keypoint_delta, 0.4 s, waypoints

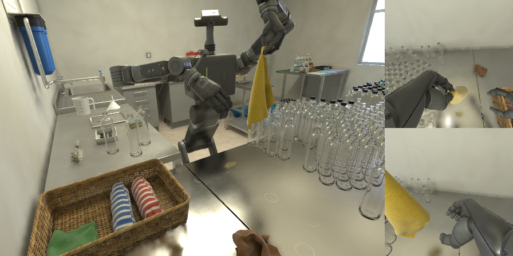R 111 216 755, 56 80 24, 42 -2 -91, 47, tips 14 16 124, 21 77 125, 4 78 125, -13 78 121, -27 80 109. L 273 32 836, -47 88 -10, -76 -34 56, 0, tips 16 -48 121, 25 -55 126, 4 -53 124, -12 -50 122, -27 -52 109. Base. Camera 604, -2 38 93, 100 4 0

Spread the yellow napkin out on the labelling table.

R488527510550467493529470485t500500500i500500500m500500500r500500500l500500500 L503500504495498495504502493t502481489i496517493m500503498r500500500l500500500 B500500500
